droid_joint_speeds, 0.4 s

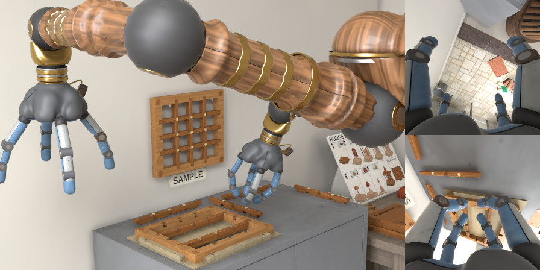R joints 47 85 -99 131 59 -79 -39, 602 -105 91, 37 10 -93, -56 81 -14, 37, tips 0 -28 179, 29 0 179, 0 28 178, -29 0 179. L joints 79 109 -87 99 109 -85 86, 627 535 305, 7 -2 -100, -42 -91 -1, 195, tips 0 110 179, 110 0 179, 0 -110 179, -110 0 179. Torso joints 353. Base. Camera -326 1216 600, 62 -75 -20, -77 -63 -2

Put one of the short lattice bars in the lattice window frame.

[0.35, 0.12, -0.01, -0.15, 0.19, 0.08, -0.37, 0.81, 0.000, 0.000, 0.000, 0.000, 0.000, 0.000, 0.000, 0.000, 0.000, 0.000, 0.000, 0.000, 0.00, 0.00, 0.00, -0.01, 0.00, 0.00, 0.00, 0.00, 0.000, 0.000, 0.000, 0.000, 0.000, 0.000, 0.000, 0.000, 0.000, 0.000, 0.000, 0.000, -0.004, 0.000, 0.000, 0.000]
